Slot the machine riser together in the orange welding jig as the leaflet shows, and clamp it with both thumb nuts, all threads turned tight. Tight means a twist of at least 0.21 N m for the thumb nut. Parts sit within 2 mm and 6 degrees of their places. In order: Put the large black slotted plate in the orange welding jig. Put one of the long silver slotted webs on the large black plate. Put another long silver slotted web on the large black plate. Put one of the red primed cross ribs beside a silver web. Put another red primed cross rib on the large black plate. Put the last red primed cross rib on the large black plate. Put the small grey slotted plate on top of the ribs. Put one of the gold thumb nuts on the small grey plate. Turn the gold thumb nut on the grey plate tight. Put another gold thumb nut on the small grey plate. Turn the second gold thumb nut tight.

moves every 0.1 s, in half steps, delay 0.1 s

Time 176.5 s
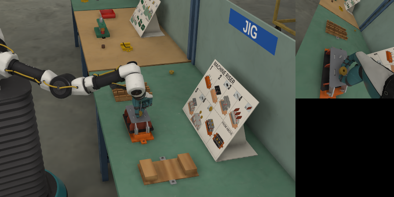C530 R494714592500600500534500594025t515527624i524567625m506567625r490540566l479539559e412682584

R495496503500552500500i499493498m500495498r500500497
R496496502500564500500t503513497i499491498m500493498r500500497l501501497
R496496502500580500500r500500497
R496496502502592499500i499492498r500500497l500500498
R496496502502598499500t503513497r500500497l500500498
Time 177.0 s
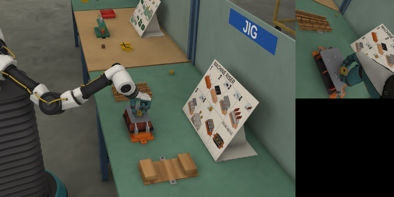C530 R494714592500600499580500560022t514529624i524566625m507566625r490540561l479540555e401696575

R496498502500604500500t503511497i498494498m499495498l500500498
R496498502500606500500t503510498i499495499r500501497l500501498
R496498502500608500500t503509498m500496499l500501498
R498496501499608503500
R499496503499608503500i499494498r499501499l500501499
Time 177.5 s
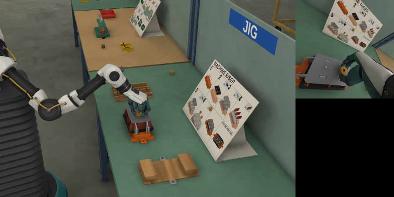C530 R494714592501600501599499483023t516528624i524566626m506566625r491541558l479540552e399704586

R497498504499608503500t501508498m500497499
R496498502498608501500i499495499m500498499r499501499
R496496502497606504500i499496499r500502499
R496496502497598504500t502510498i499495499
R496496502498578501500
